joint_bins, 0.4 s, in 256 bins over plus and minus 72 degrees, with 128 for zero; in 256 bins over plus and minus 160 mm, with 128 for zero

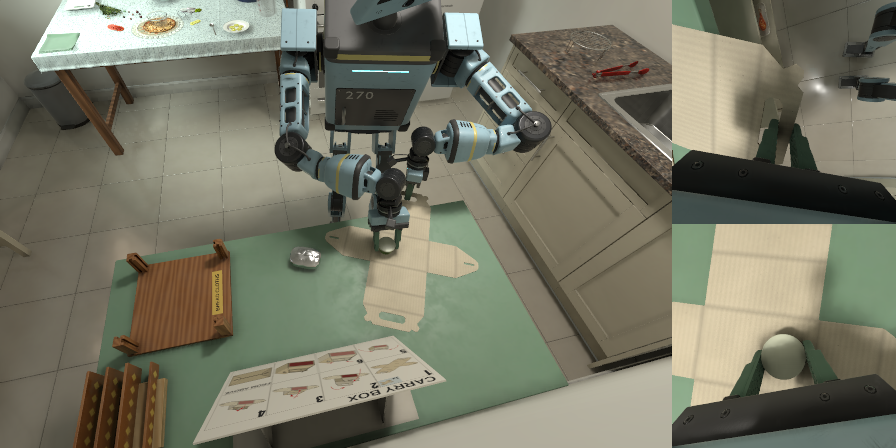R joints 86 6 -73 78 -138 86 59, 578 25 21, 38 5 -93, 13 -99 1, 52. L joints 95 40 -98 132 -125 83 -7, 357 125 -1, 20 -5 -98, -95 22 -21, 17. Torso joints 443. Base. Camera 1087 -153 873, -57 2 -82, 1 100 2

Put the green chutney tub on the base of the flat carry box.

128 128 128 128 128 128 128 157 128 128 128 128 128 128 128 33 128 128 128 128
